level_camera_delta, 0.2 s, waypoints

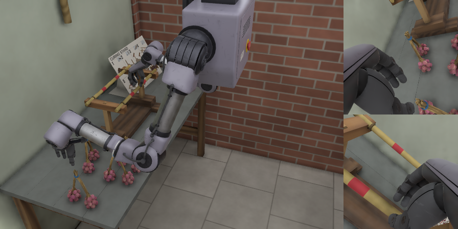R -211 843 1535, 0 100 -2, -96 0 28, 20, tips 15 28 124, 22 64 126, 5 63 125, -12 62 122, -30 58 109. L -426 871 988, 1 100 -1, 31 -1 -95, 34, tips 16 -23 124, 23 -72 125, 5 -73 125, -13 -71 122, -33 -72 109. Base. Camera 1121, -2 56 83, 100 3 0

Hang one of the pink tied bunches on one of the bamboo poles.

R513457512500500499510t500496500i501506499m500506500r499508500l498511500 L499504501500499501495t499500500i500500501m500501500r500500500l500500500 B500500500
